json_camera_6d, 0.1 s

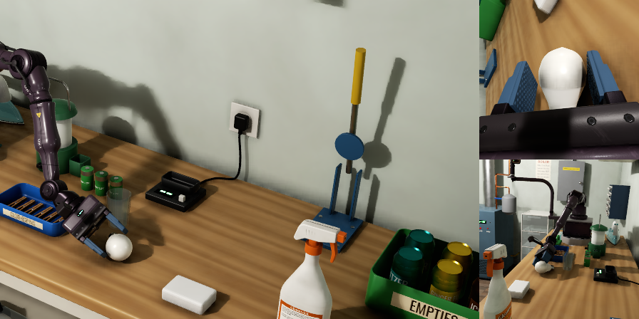R -287 180 1782, 76 60 -25, -64 74 -19, 59. Camera 1062, 8 -88 -47
{"arm": {"position": [-0.287, 0.180, 1.782], "rotation": [-0.075, -0.308, -0.948, -0.645, 0.740, -0.190], "gripper": 0.059}}

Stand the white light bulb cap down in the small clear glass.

{"arm": {"position": [-0.288, 0.182, 1.782], "rotation": [-0.070, -0.307, -0.949, -0.642, 0.742, -0.193], "gripper": 0.067}}
